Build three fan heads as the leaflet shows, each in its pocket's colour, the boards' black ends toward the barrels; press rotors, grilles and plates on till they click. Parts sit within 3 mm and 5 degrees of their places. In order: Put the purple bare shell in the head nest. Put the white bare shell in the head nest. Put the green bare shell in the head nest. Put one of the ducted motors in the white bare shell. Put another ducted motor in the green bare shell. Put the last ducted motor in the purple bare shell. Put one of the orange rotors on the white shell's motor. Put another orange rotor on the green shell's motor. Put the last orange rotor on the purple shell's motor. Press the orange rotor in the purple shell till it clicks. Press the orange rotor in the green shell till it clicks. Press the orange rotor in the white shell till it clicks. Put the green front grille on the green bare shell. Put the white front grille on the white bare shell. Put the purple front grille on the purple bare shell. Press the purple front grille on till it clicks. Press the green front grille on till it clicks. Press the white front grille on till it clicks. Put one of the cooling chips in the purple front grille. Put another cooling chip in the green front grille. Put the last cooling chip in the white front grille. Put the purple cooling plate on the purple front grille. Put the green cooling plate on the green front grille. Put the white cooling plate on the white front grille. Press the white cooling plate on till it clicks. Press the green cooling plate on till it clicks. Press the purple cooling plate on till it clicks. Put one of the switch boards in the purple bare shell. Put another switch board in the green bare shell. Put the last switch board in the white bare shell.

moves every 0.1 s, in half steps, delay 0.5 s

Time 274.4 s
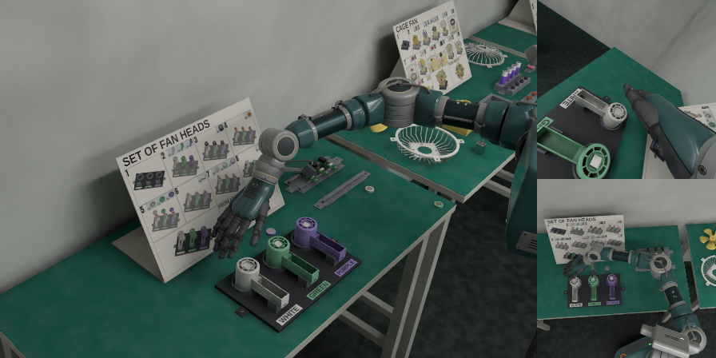C535 R509736526510599492435500424016t558598579i522627612m503632618r483632609l459618590e589676589

Rt496497498m500500497r500500494l501500496
R504496499t498498499i501495499r500500495
R510490501501500501500t499499499
R521486510504500504500
R535488519508500509500
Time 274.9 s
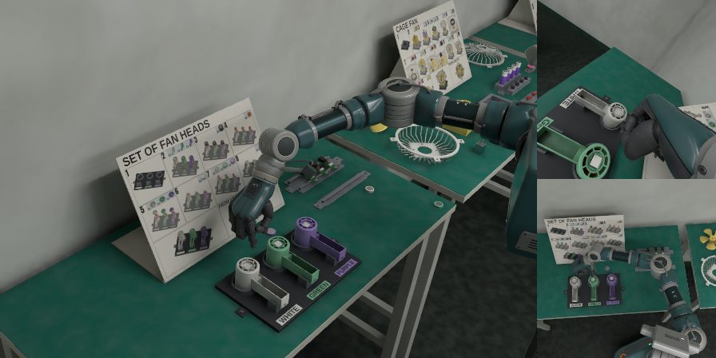C535 R509736526510599492435500424000t526548583i516554626m506543577r490540573l477539564e589676589

R547492524510500510500
R554494529510500510500e531466551
R549496524508500509500
R537496517507500507500
R521500507
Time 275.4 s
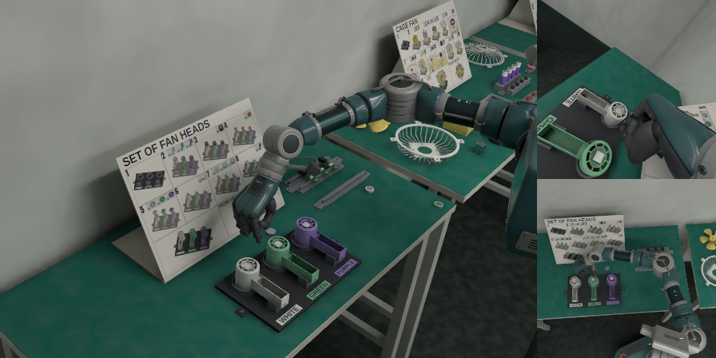C535 R510735527509599493435500424000t521544581i517548625m506543574r490540567l478539560e590674591

R508500503
hold
R501498499501500501500
hold
hold
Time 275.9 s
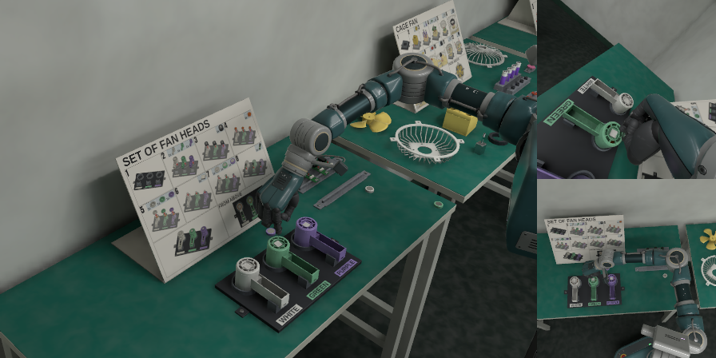C535 R522733534500600501435501424000t521544580i517548625m506543574r490540567l478539560e598667603

hold
hold
R501500496
R499500496
hold
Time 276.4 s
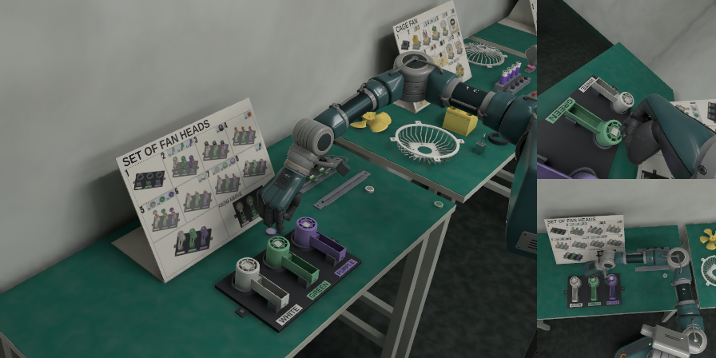C535 R523733535499600502435501424000t521544580i517548625m506543574r490540567l478539560e599666604

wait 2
R497508503
R493516507
R490522507
R493522504
R496518501
R500516500
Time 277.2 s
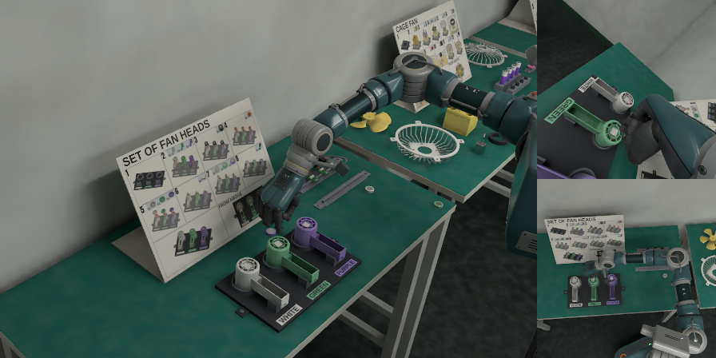C535 R522734535499600502435501424000t521544580i517548625m506543574r490540567l478539560e599666604

R501512499
R501508499501500499500
R501504496
R503502494500500500500i500498499
hold
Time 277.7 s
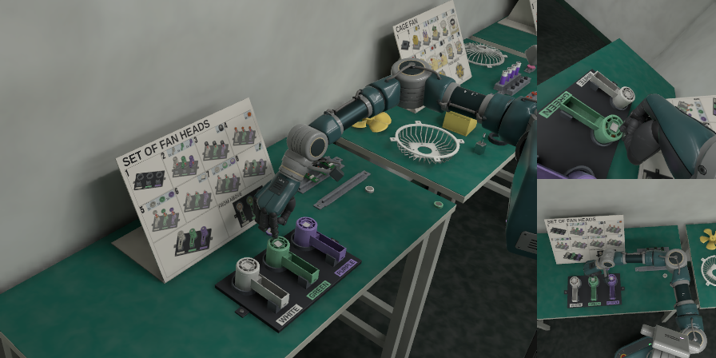C535 R520739536499600502435501424000t521544580i517548625m506543574r490540567l478539560e598670603

R506500497i500498499
R504500496i500500501
R504500496
R503500494i500499500
R506500494i499502501
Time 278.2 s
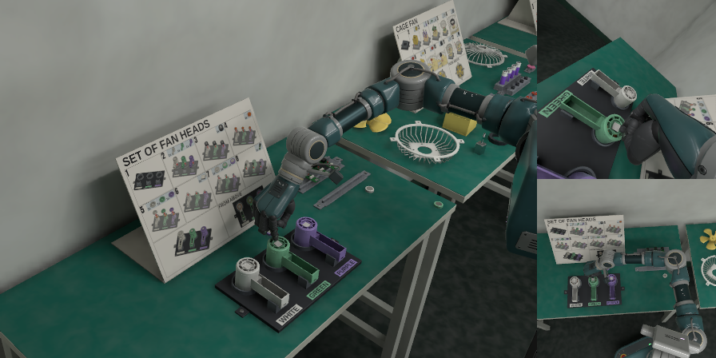C535 R520740536500600502435501424000t521544580i518546624m506543574r490540567l478539560e598671603

hold
R504498496
R503498494
R504498493
R506494494
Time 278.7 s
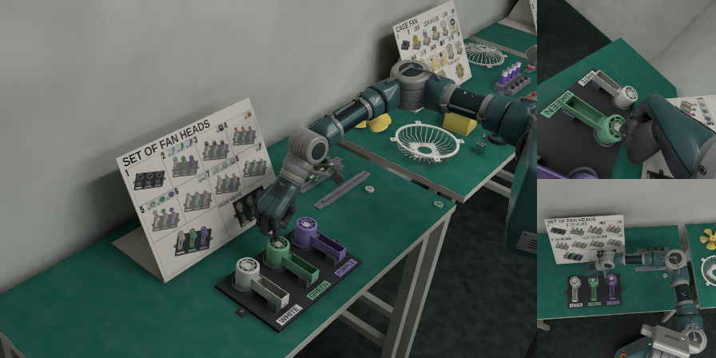C535 R521741536500600502435501424000t521544580i518546624m506543574r490540567l478539560e598671603

R504490496i500501500
R504480496
R506474494e499484501
R504470496e499480499
R501474496i500502501
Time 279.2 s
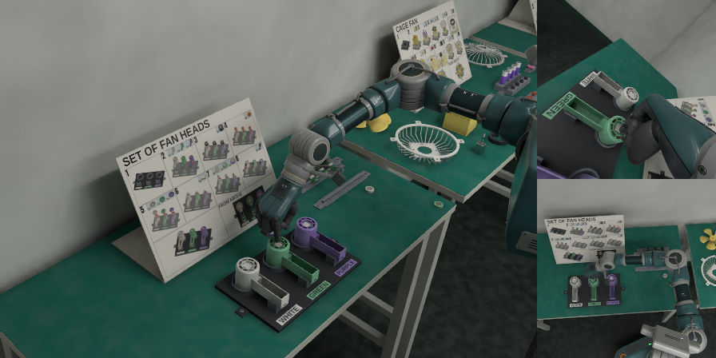C535 R522740535500600502435501424000t521544580i517547624m506543574r490540567l478539560e598671603

R500484497
hold
hold
Ri500501500
R503500497t499500508i498509503
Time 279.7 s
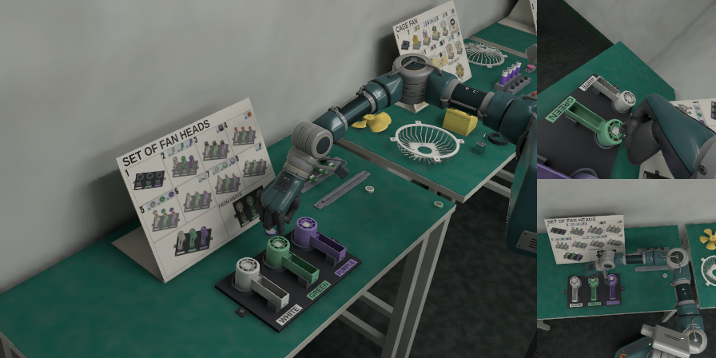C535 R522735534500600502435501424000t521544580i518545624m506543574r490540567l478539560e598667604

Rt498492529i497527504
Rt495468542i497547502
Rt495450532i499546498
Rt497456513i500530496l501500500
Rt499475500i500516496
Rt500489498
hold
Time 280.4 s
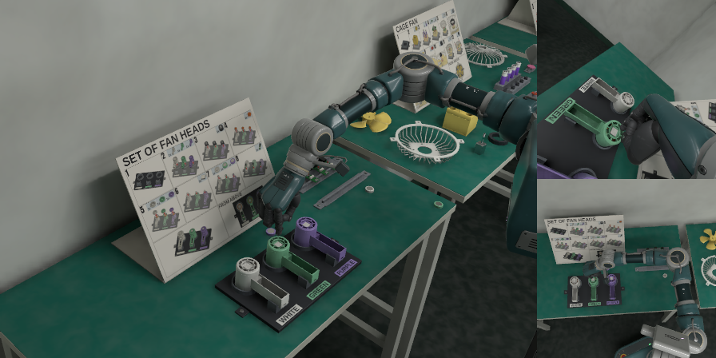C535 R522734534500600502435501424000t521544586i517552626m506543574r490540567l478539560e599666604

hold
R500500506t499507501i500497501
R499502516t500513501i500492501
R497506528t500514500i500488502
R496508538t500511495i500489500
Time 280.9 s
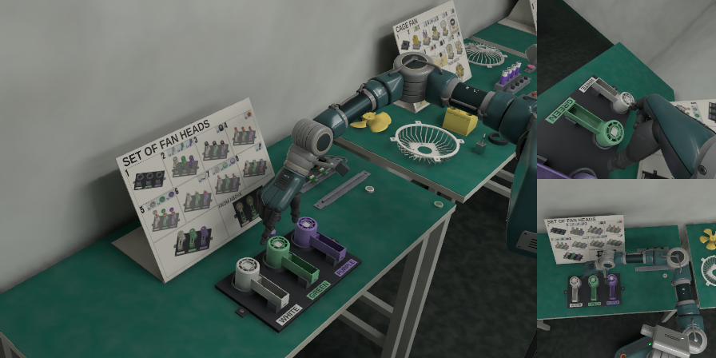C535 R522734534500600502435501424069t515490624i515605624m506543574r490540566l479539560e599666604

R494512551t500511489
R493514561t501511484i500498497
R491524573t501510487i500495489
R488532579t501511493i501489482e515528516
R491546571t500509498i501490485
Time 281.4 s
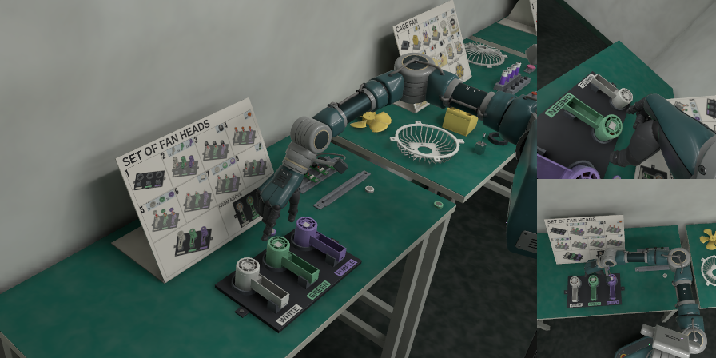C535 R522735539500600502435501424050t515502624i515592627m506543574r490540566l479539560e600667605

R493554555t500504499i501490492
R496558533t500501500i500497499
R497552514i500495500
R501538501i500497500
R501524499t500501500
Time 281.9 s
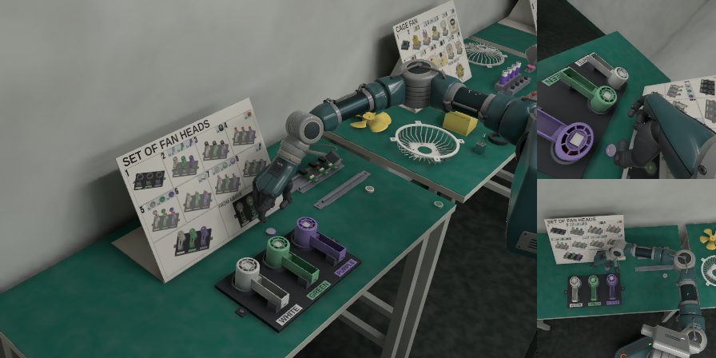C535 R519741557500600502435501424026t517520607i516579611m506543574r490540566l479539560e605673610

R501512499t500501499i500498499r500500499l500500499
Rt501504499i501496499m500500498r500500498l500500498
Rt500499500i500499500m501500500r500501500l500500499
Rt500499500m500500501r500500501
Rr500500501l500500501
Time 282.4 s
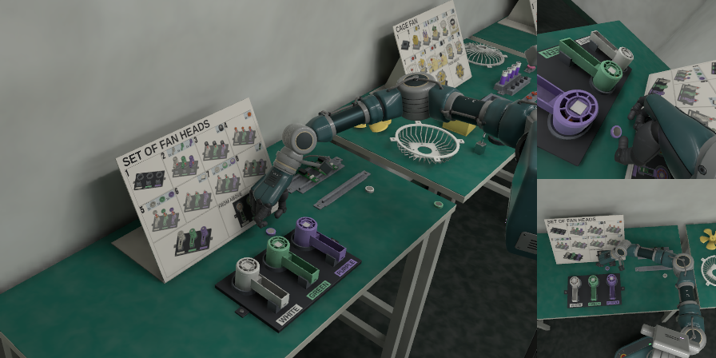C535 R519753563500600502436501424019t517523607i517571608m506543574r490540566l479539560e606682610

Ri500501500
R501502499500502500500
R503508497
R503516497
R503522497e496508493
R501524496
R501520496
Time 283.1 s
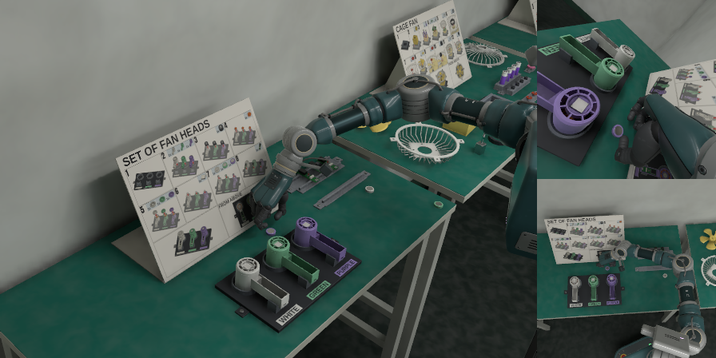C535 R519754563500600502435501424018t517524606i517569607m506543574r490540566l478539559e606683610

R503516497
R501510499
R501508499
hold
hold
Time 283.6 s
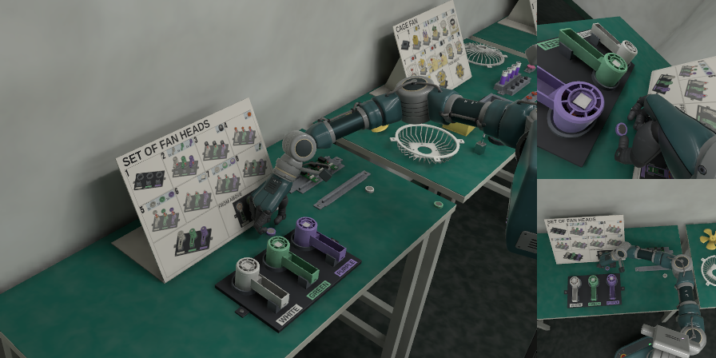C535 R519758563500600502435501424018t517524606i517570607m506543574r490540566l478539560e605684609

R501498496
hold
Rt501505500i501495500
hold
Ri500495500
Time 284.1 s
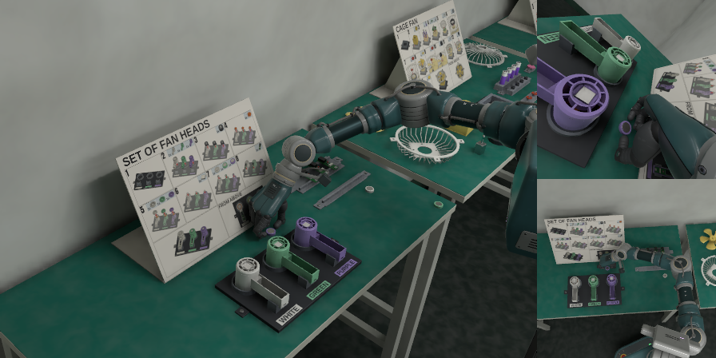C535 R519762563500600502435501424018t517524606i517570607m506543574r490540566l478539560e605686608

Ri500495500
Rt500501500i500495500
Rt499499499i500499499m500500499r500500499
Rt500501499i501498498m500500497r500500497l501501498
Rt500502499
R501496499t500504499i500496499m500500497r500500497l501501497
R501488499m500500497r500500497
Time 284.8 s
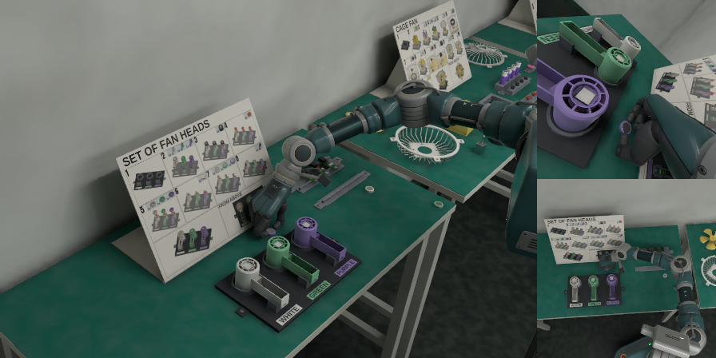C535 R519761563500600502435501424010t518528606i518564608m506543574r490540566l478539560e605686608

R503476497m500500497r500500497l500500498
R503466497m500500497r500500497l500500498
R503454497i501495498m500500497l500500498
R504444496
R513434493m500501498r500501498l500501498e506460514
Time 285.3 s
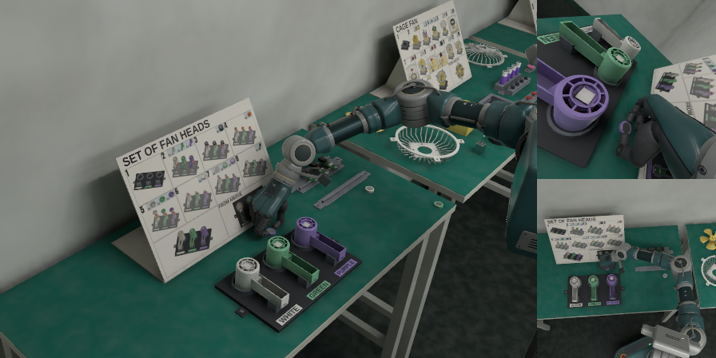C535 R519761563500600502435501424010t517529606i518564607m506543571r490540563l479540557e605686608

R524426487e515452521
R543434478e523454526
R564452468t500502499m500500499r499502499e532462530
R572474465e534472528
R567490468e527482521
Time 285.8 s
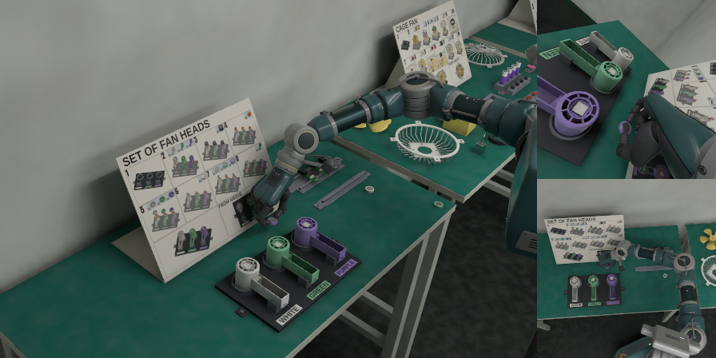C535 R519751563500600502435501424009t517529606i518564608m506543566r490540559l479540554e606681611

R551500475
R534502480
R520502489
hold
hold
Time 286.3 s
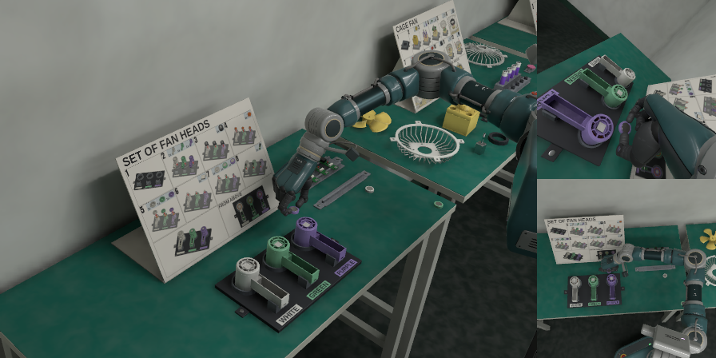C535 R533738557500600502435501424010t518529607i518564608m506544564r490542557l478541552e613670617

hold
R501500496501498501500
R503500497503498503500
R504502496507500504500
R503504497507500504500
R501510496504500504500
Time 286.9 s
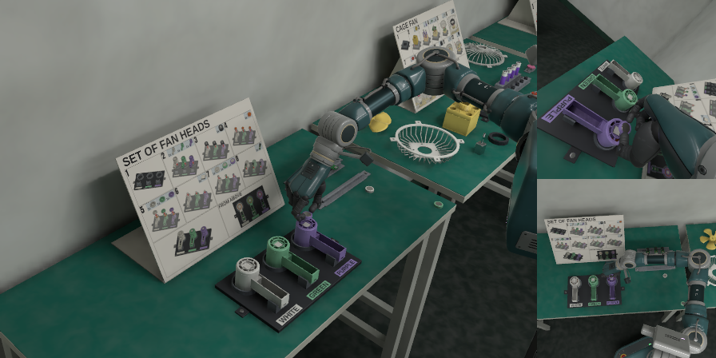C535 R539739554500600501435501424010t518529607i518564608m506544564r490543557l478541552e616668620

R503516497503500503500
R503520497
R501518496
R500516497
R500510497
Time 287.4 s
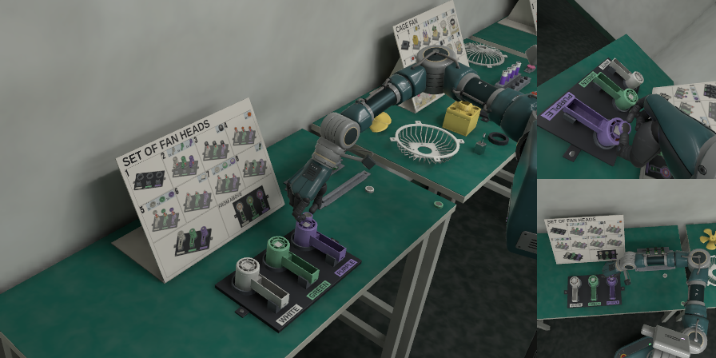C535 R539739554497600505435502424010t518529607i518564608m506544564r490543557l478541552e616667620

R501506499
hold
hold
Rt500501499i500498499
Rt500500501i500499500
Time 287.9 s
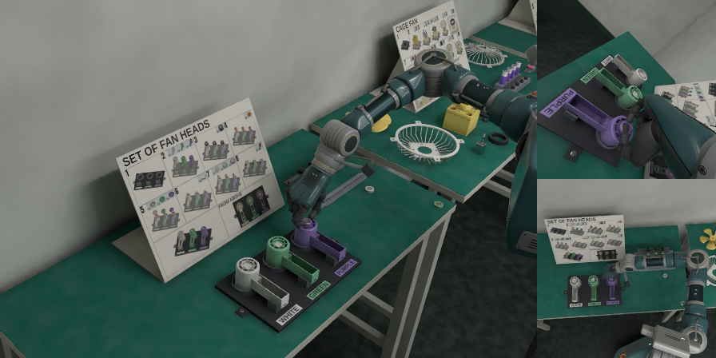C535 R539744554496600506435502424010t518529607i518564608m506544564r490543557l478541552e616669619

Rt500499500i500501500
Rt500498500i500502500
Rt500497501i500503500
Rt500496500i500504500
Rt499496500i499506501m500499504r500500502l500499502
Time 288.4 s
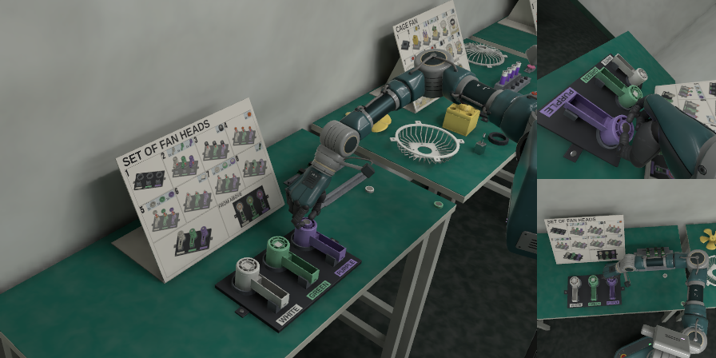C535 R539744554496600506435502424010t518529606i518564608m506544564r490543557l478541552e616670619

Ri499506501m500500506l501498503
Ri499505501m500500506r501497504l501498503
Ri499504500m500500505r500498504l501498503
R500494497m500500504r500500502l500500502
R500486497r500500502l500500502
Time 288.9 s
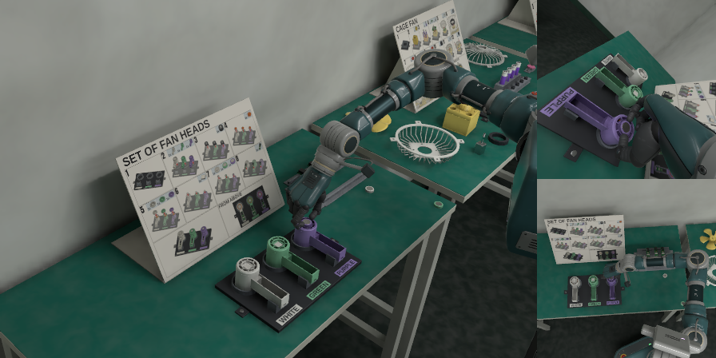C535 R539744554496600506435502424014t517526607i518566607m506544564r490543557l478541552e616670619

R504472499i500500501r500500502
R511460503i500498500r500499503l501500502e514474509
R527454510i500497500r500500502
R547458521r500500502l500501501
R571468534i500499500
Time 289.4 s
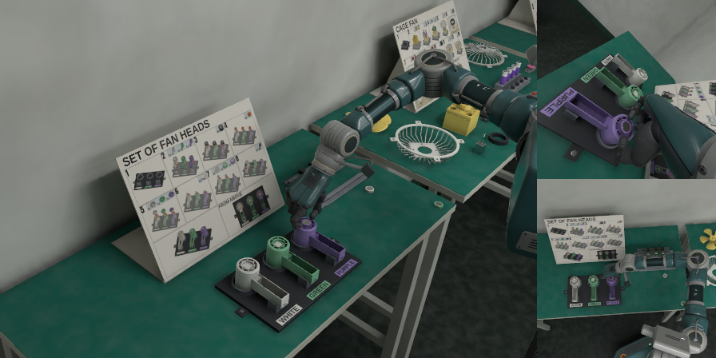C535 R539744554496600506435502424020t517523607i517573607m506544573r490541562l479539557e616670619

R587482546499500499500
R597494550
R602504551
R604510551500500497500e617508530
R603516553e620508522
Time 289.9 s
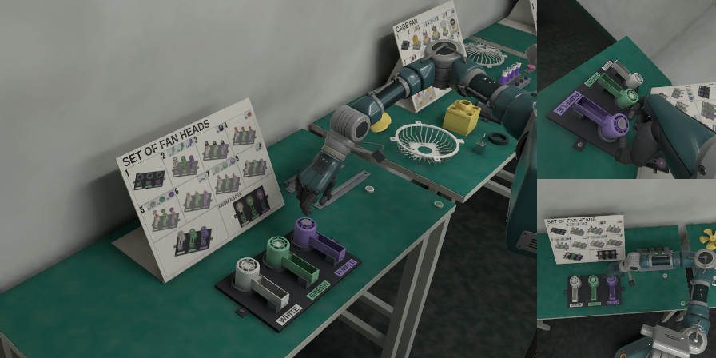C535 R544735556496600506435502424019t516523607i517570608m506544574r490540565l479539559e621664623

R603516553
R603518553499500496500
R603520553
R602522551
R602522551
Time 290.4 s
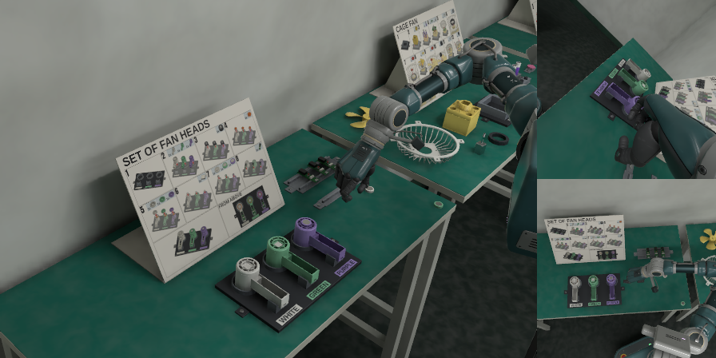C535 R571734570497600505435501424018t516523607i517570608m506544574r490540566l478539559e648665633

R602524551499500499500
R600526553
R600530553e608508444
R595532550500498497500e596510444
R587536546
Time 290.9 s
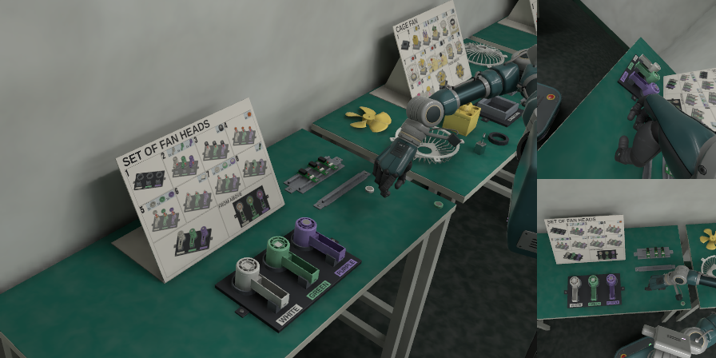C535 R595738583498600503435501424018t516523607i517570608m506544574r490540566l478539559e682669633

R573540537500500497500
R556542529
R534538517
R516532510
R506522503
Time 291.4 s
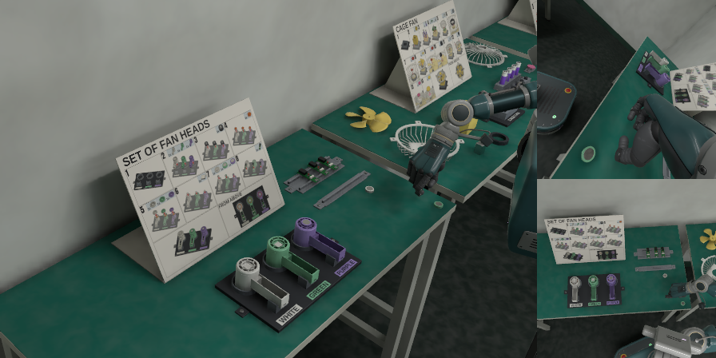C535 R623746597499600502435501424018t516523607i517570608m506544574r490540566l478539559e712672620

hold
hold
hold
hold
hold
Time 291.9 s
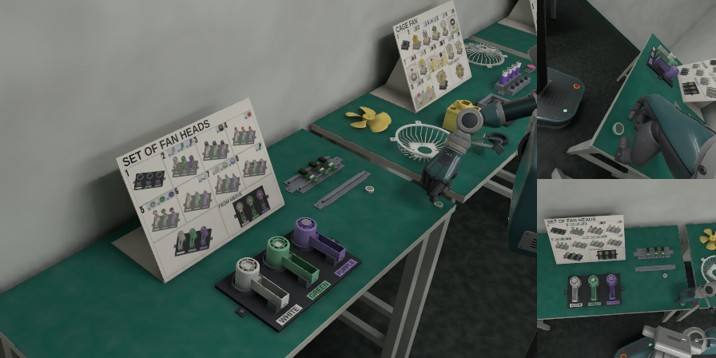C535 R634755603500600502435501424018t516523607i517570608m506544574r490540566l478539559e720671614

R497500497
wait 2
R500498497
hold
R500500497
R500504494499500499500
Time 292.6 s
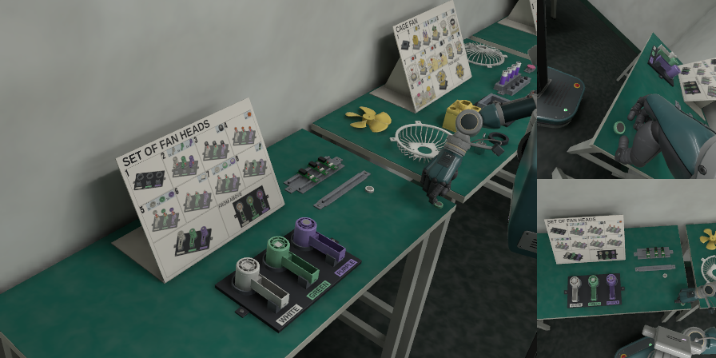C535 R634757603500600502435501424018t516523607i517570608m506544574r490540566l478539559e719671614

R500510492496500499500
R500516492
R500518494
R500516497
R499512499
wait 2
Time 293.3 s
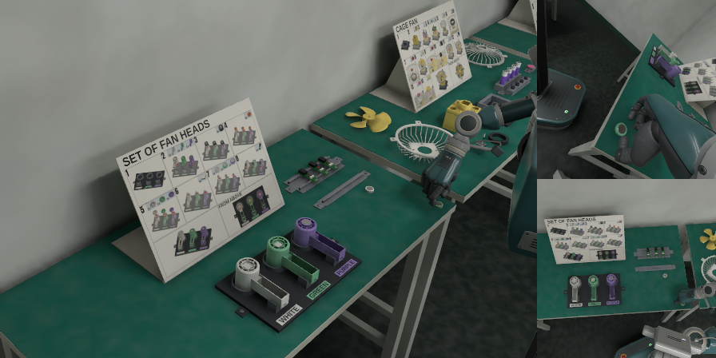C535 R634758602501600500435500424018t516523607i517570608m506544574r490540566l478539559e718671615

hold
Rt501505500i501495500
hold
Ri501495500
Ri500495500
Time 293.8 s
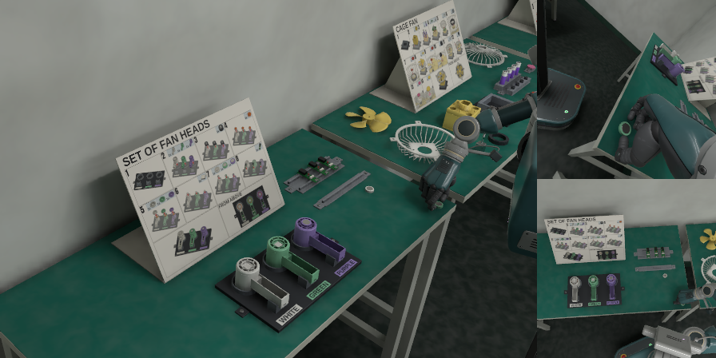C535 R634761602500600500435500424018t516523607i517570608m506544574r490540566l478539559e716671617

R501500499t500501500i500495500
Rt500498499i500499499
Rt500501498i501498498m500500499r500500499l500500499
Rt500502498i500497498m500500497r500500497l501500497
R499496499t500504499i500497499
R500488497i500496499m500500497r500500497l501501497
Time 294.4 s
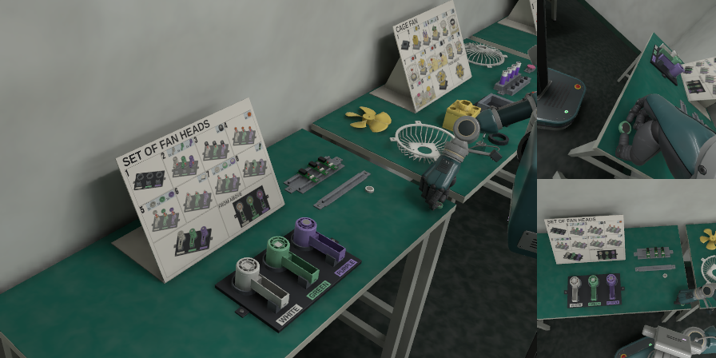C535 R634761602500600500435500424011t517528607i518564608m506544574r490540566l478539559e716671617

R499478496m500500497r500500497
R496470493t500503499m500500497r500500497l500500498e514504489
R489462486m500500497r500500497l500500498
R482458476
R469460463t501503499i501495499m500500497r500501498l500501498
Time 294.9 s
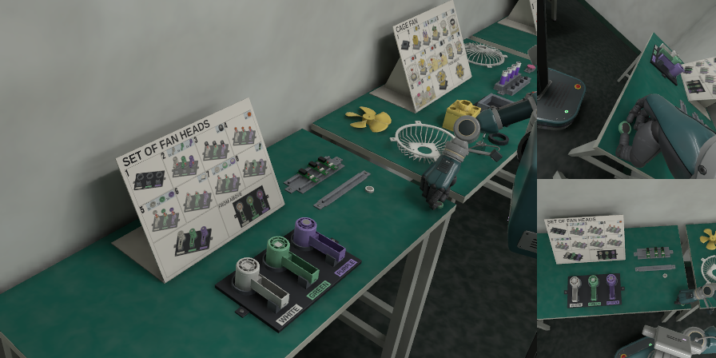C535 R634761602500600500435500424010t517529606i518563607m506544571r490540563l479539557e717671616

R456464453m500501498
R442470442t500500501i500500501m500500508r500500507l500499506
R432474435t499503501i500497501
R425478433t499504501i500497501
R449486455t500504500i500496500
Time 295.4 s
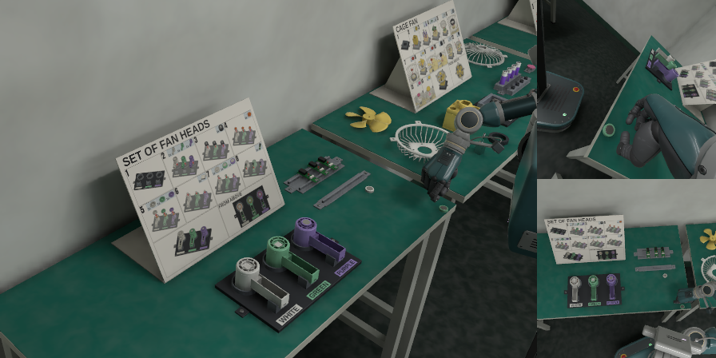C535 R632752599500600500435500424005t517531605i518559606m506544567r490540559l479540554e719671615

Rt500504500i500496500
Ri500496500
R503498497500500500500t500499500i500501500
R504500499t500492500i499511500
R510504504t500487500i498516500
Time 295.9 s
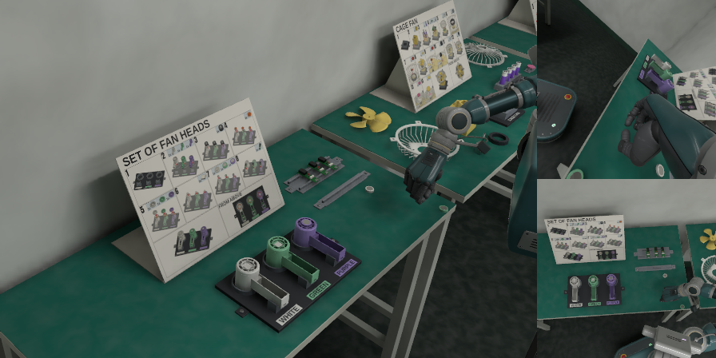C535 R616745584501600500435501424000t517535606i519555608m506544574r490540566l478539559e705670624

R523508511t499488501i498514500
R531510517t500493501i499507500
R541514524t500498500
R551520529501500501500
R559524534t500500499
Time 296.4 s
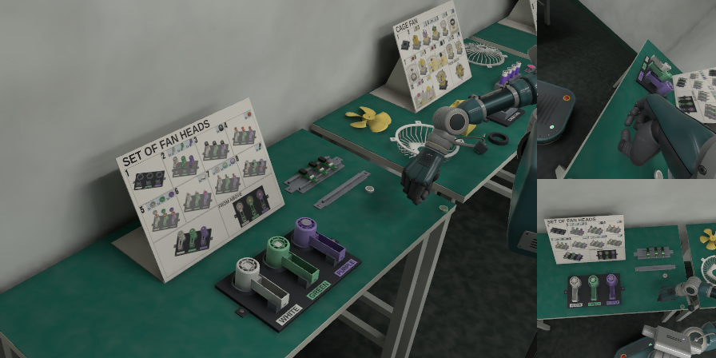C535 R615745583501600500435501424000t517535606i519556608m506544574r490540566l478539559e702670626

R563526538
R556526534e548498461
R545526528e531504472
R528522517
R516520510
